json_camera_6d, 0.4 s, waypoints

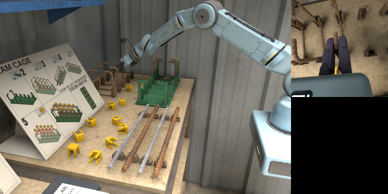R -134 -166 1244, -78 43 45, 26 -42 87, 8. Base. Camera 468, 0 -92 -39
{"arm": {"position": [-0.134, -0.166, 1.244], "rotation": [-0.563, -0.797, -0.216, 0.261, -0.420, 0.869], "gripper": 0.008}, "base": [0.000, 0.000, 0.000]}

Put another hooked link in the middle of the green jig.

{"arm": {"position": [-0.128, -0.239, 1.208], "rotation": [-0.562, -0.798, -0.216, 0.261, -0.420, 0.869], "gripper": 0.000}, "base": [0.000, 0.000, 0.000]}
